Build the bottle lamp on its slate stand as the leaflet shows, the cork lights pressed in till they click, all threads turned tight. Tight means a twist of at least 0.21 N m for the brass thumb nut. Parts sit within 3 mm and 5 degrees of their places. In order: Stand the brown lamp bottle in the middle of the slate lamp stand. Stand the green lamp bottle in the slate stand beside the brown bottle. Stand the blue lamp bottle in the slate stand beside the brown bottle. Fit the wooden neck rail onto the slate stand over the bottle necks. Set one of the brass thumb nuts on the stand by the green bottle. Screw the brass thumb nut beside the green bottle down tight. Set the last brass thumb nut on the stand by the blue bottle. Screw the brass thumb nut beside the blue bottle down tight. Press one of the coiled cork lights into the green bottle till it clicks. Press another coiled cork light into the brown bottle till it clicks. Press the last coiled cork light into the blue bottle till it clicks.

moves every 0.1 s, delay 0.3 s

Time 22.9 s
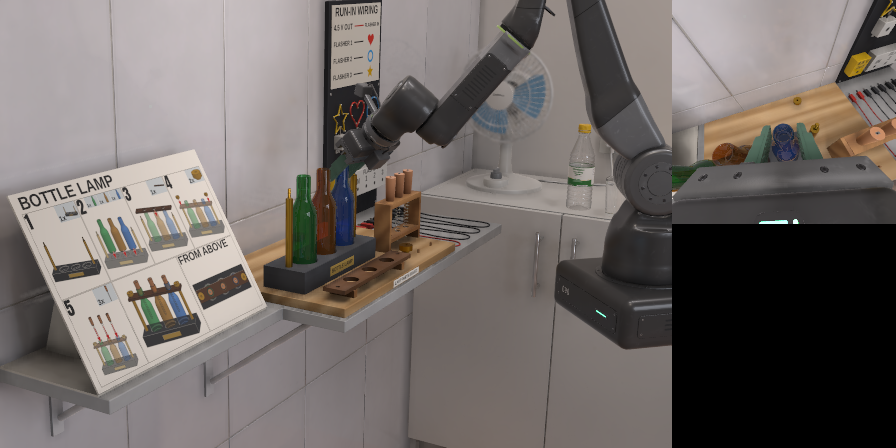C515 R502599712449568553571499570036e593491676

R510482493485525507500
R509494495481531509500
R508500496480534509500
R508501495481535508500
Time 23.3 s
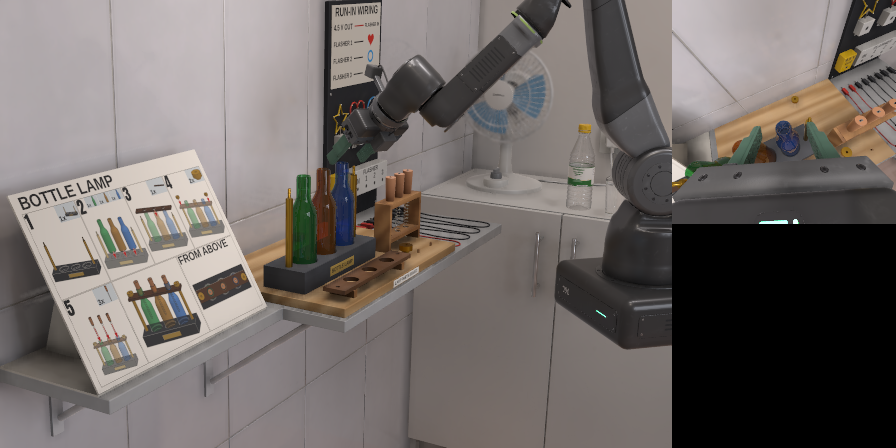C515 R507588708454570554582511556064e602487671

R508501495482535508500
R509501494483535508500
R509501494483535508500
R509501494484535507500
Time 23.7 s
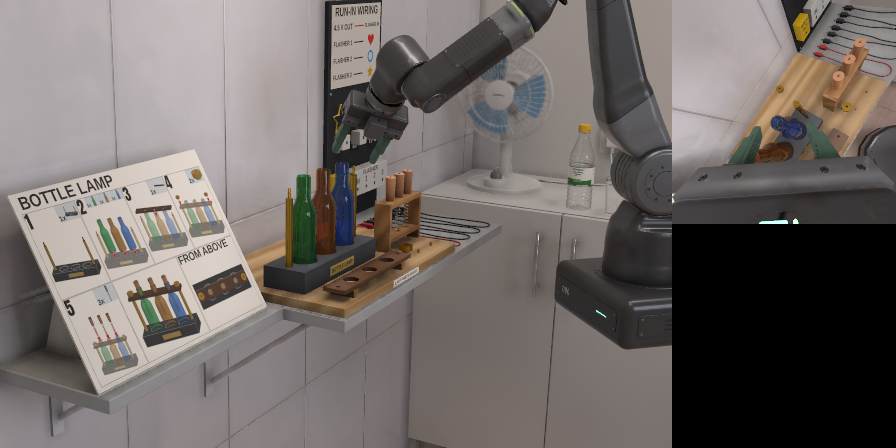C515 R510588706471581551594533501064e601487669

R509501494485536506500
R508501493485536506500
R508500493485536506500
R508500493485537505500
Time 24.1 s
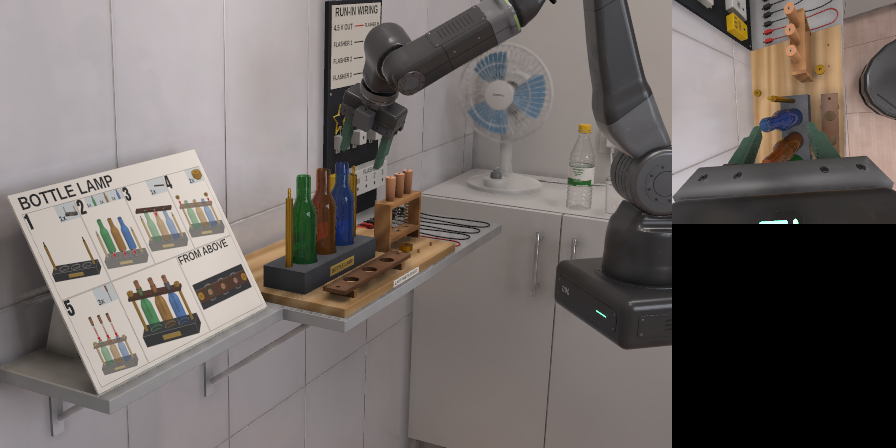C515 R514589703486590541575537444064e599488670

R508500493486537504500
R507500493486536503500
R507501493486536502500
R506501493486536501500
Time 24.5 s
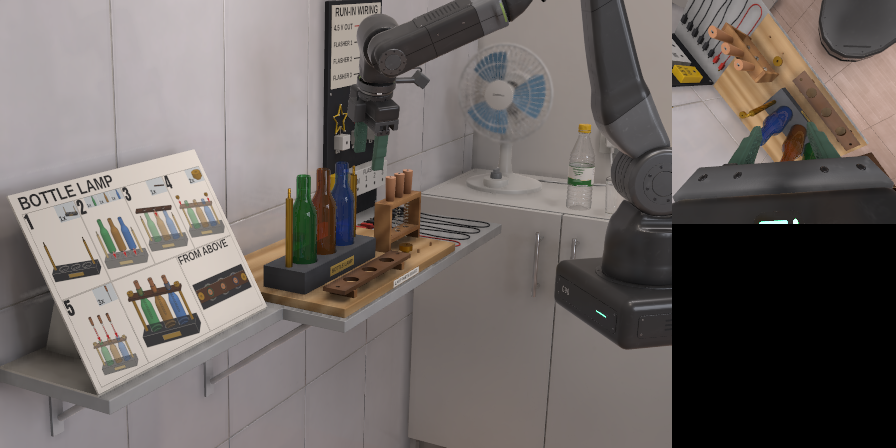C515 R517589700496597524528524407064e599488672

R506501493486536500500
R505501493486536500500
R504501493486536499500
R504500493486536498500
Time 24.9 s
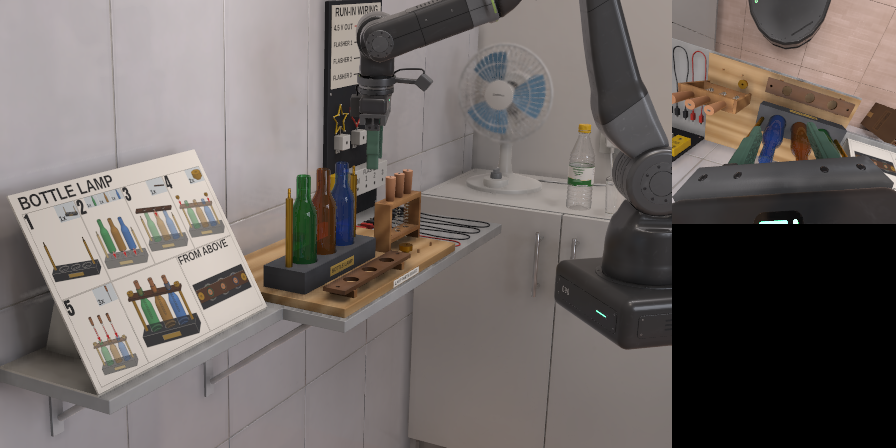C515 R519590697501600503472503404064e598489675

R504501493485535497500
R504502493484534497500
R505508492483532496500
R506516491482529495500
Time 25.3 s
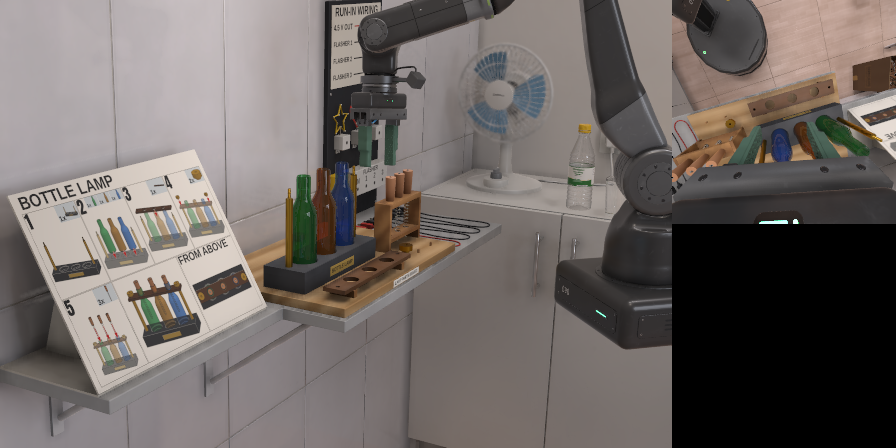C515 R521591694499598481425486435064e599488678

R504528492481528495500
R501536495481528495500
R499540497481528495500
R498540497481529494500
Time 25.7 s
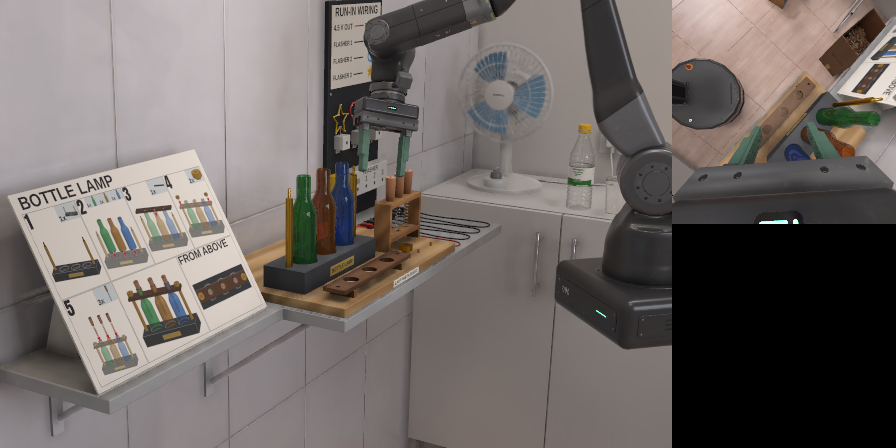C515 R522596690490590458403481482064e597490684

R498538498483529494500
R498536499486527494500
R500531499492517496500
R501526500497506499500
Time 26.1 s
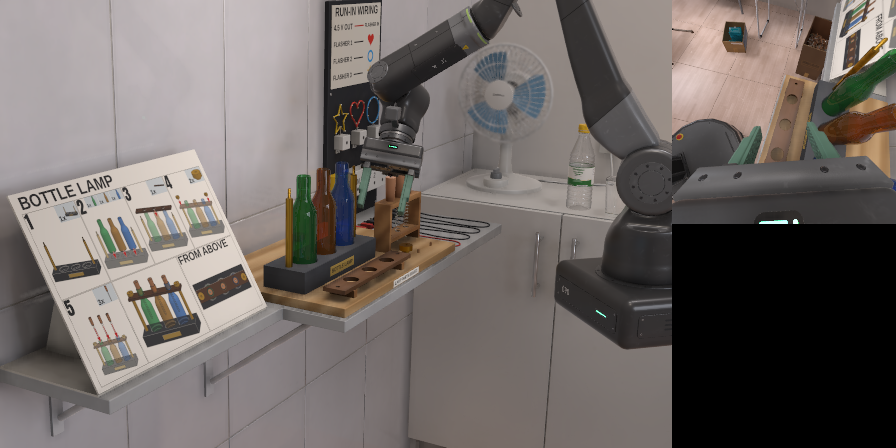C515 R521614689474577441405492530064e586497693

R501522499
R501519500
R501510499
R501503499
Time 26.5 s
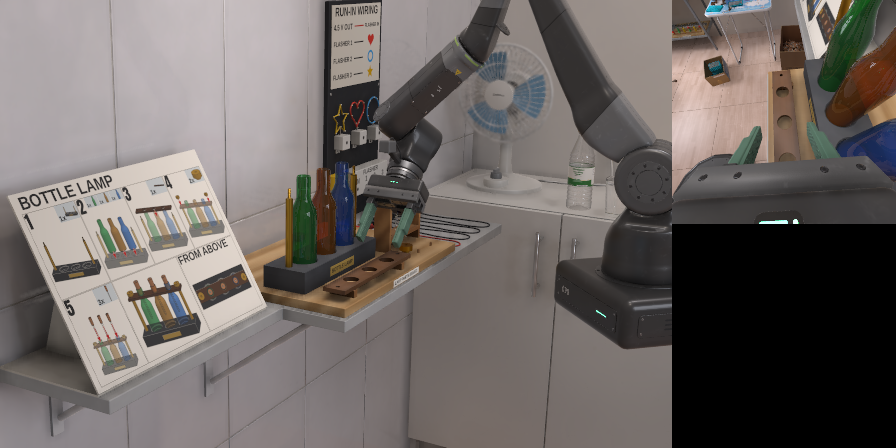C515 R521628689465571439414501550064e578504699

hold
hold
R499503496
R497507492
